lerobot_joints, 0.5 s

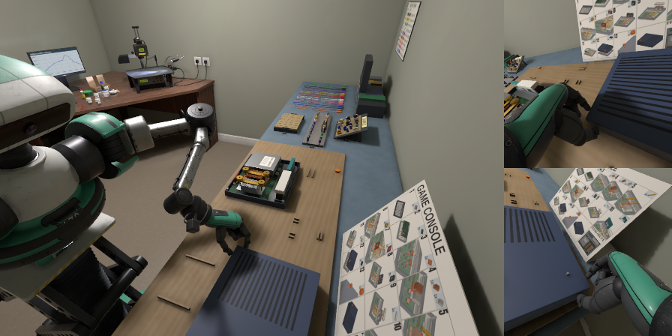R joints 92 26 -86 41 123 -54 -37, 707 -128 60, -8 29 -95, 74 66 14, 20, tips 15 22 124, 15 71 125, 6 43 74, -10 40 66, -22 39 60. L joints 107 52 -110 130 37 -91 130, 495 168 60, 28 -10 -95, -74 -66 -15, 20, tips 14 -22 125, 15 -71 125, 6 -43 74, -10 -40 66, -21 -39 59. Torso joints 202. Base. Camera 699 -255 644, -29 78 -55, 94 34 -1
{"right_j1.pos": 91.9, "right_j2.pos": 26.0, "right_j3.pos": -85.5, "right_j4.pos": 41.4, "right_j5.pos": 123.3, "right_j6.pos": -53.9, "right_j7.pos": -37.0, "right_grip.pos": 21, "right_thumb_x.pos": 14.7, "right_thumb_y.pos": 22.3, "right_thumb_z.pos": 124.4, "right_index_x.pos": 15.1, "right_index_y.pos": 71.4, "right_index_z.pos": 125.4, "right_middle_x.pos": 6.3, "right_middle_y.pos": 43.5, "right_middle_z.pos": 74.3, "right_ring_x.pos": -10.0, "right_ring_y.pos": 40.4, "right_ring_z.pos": 66.2, "right_little_x.pos": -21.7, "right_little_y.pos": 39.4, "right_little_z.pos": 59.6, "left_j1.pos": 106.6, "left_j2.pos": 52.1, "left_j3.pos": -110.0, "left_j4.pos": 130.4, "left_j5.pos": 37.5, "left_j6.pos": -90.6, "left_j7.pos": 130.1, "left_grip.pos": 21, "left_thumb_x.pos": 14.4, "left_thumb_y.pos": -22.4, "left_thumb_z.pos": 124.7, "left_index_x.pos": 15.1, "left_index_y.pos": -71.2, "left_index_z.pos": 125.3, "left_middle_x.pos": 6.1, "left_middle_y.pos": -43.3, "left_middle_z.pos": 74.0, "left_ring_x.pos": -9.8, "left_ring_y.pos": -40.1, "left_ring_z.pos": 65.8, "left_little_x.pos": -20.9, "left_little_y.pos": -39.3, "left_little_z.pos": 59.4, "t1.pos": 202.3, "forward.pos": 0.0, "left.pos": 0.0, "turn_left.pos": 0.0}

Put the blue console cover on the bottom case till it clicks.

{"right_j1.pos": 90.1, "right_j2.pos": 26.6, "right_j3.pos": -85.3, "right_j4.pos": 43.3, "right_j5.pos": 122.4, "right_j6.pos": -52.0, "right_j7.pos": -36.8, "right_grip.pos": 21, "right_thumb_x.pos": 14.8, "right_thumb_y.pos": 22.4, "right_thumb_z.pos": 124.4, "right_index_x.pos": 15.0, "right_index_y.pos": 71.0, "right_index_z.pos": 125.3, "right_middle_x.pos": 6.3, "right_middle_y.pos": 43.8, "right_middle_z.pos": 73.7, "right_ring_x.pos": -9.6, "right_ring_y.pos": 40.4, "right_ring_z.pos": 65.6, "right_little_x.pos": -21.5, "right_little_y.pos": 39.5, "right_little_z.pos": 59.7, "left_j1.pos": 104.4, "left_j2.pos": 50.5, "left_j3.pos": -110.6, "left_j4.pos": 128.6, "left_j5.pos": 35.5, "left_j6.pos": -90.0, "left_j7.pos": 131.2, "left_grip.pos": 21, "left_thumb_x.pos": 14.5, "left_thumb_y.pos": -22.4, "left_thumb_z.pos": 124.7, "left_index_x.pos": 15.0, "left_index_y.pos": -70.4, "left_index_z.pos": 125.3, "left_middle_x.pos": 5.7, "left_middle_y.pos": -43.5, "left_middle_z.pos": 73.8, "left_ring_x.pos": -9.9, "left_ring_y.pos": -40.1, "left_ring_z.pos": 65.8, "left_little_x.pos": -21.3, "left_little_y.pos": -39.3, "left_little_z.pos": 58.8, "t1.pos": 202.4, "forward.pos": 0.0, "left.pos": -0.2, "turn_left.pos": 0.0}
